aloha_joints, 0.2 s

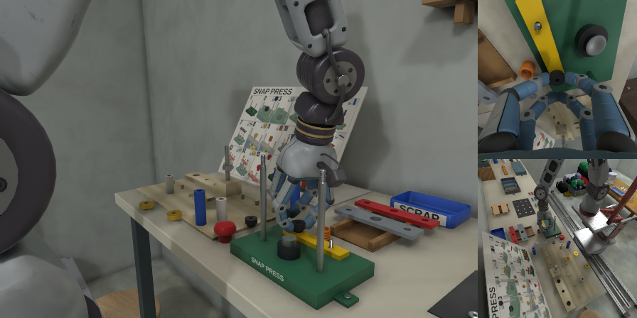R joints -1 24 127 31 31 170, 726 76 872, 2 27 -96, -96 27 6, 18, tips 18 -17 145, 18 17 146, -18 5 147, -18 -6 147. Torso joints 374. Camera 325 -316 1104, 57 79 -22, 81 -59 -2
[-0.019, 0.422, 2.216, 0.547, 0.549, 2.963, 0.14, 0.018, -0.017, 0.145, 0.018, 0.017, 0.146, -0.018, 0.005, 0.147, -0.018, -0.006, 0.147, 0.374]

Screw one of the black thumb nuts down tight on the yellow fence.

[-0.020, 0.422, 2.214, 0.545, 0.551, 2.966, 0.13, 0.018, -0.017, 0.145, 0.018, 0.017, 0.146, -0.018, 0.005, 0.147, -0.018, -0.006, 0.147, 0.374]
